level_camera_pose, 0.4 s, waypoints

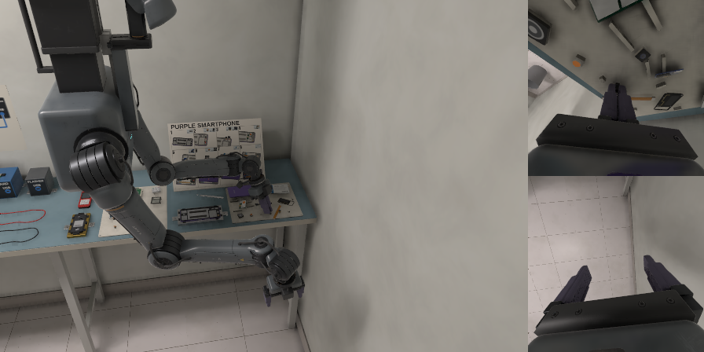R 96 1050 859, 6 97 25, 96 -13 26, 94. L 50 1088 1340, 35 91 -22, 55 0 83, 6. Base. Camera 1106, 2 56 83, 100 -3 0
R524762465506597525596487526094 L512772585535591478555500583006 B500500500

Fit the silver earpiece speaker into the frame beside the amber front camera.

R524763465 L511763585534591478550502587007
